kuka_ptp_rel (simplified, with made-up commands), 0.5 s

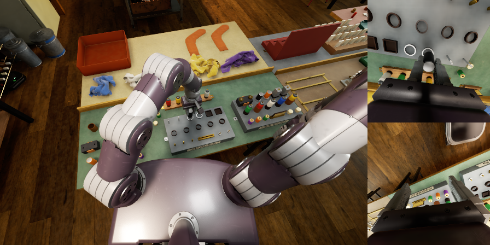R joints 53 18 17 116 0 28 -52, 264 -455 238, 1 -1 -100, 0 100 -1, 94. L joints -30 47 19 80 0 34 46, 456 -39 135, 0 1 -100, -27 96 1, 28. Torso joints 801. Base. Head 0 62. Camera 7 -3 857, 47 0 -88, 0 -100 0

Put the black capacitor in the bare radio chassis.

R: PTP_REL {A1 0.01, A2 0.08, A3 -0.01, A4 -0.08, A5 0.01, A6 0.04, A7 -0.01}
L: PTP_REL {A1 -0.13, A2 0.37, A3 -0.08, A4 -0.37, A5 -0.01, A6 0.10, A7 0.14}
L: GRIP(17.7)
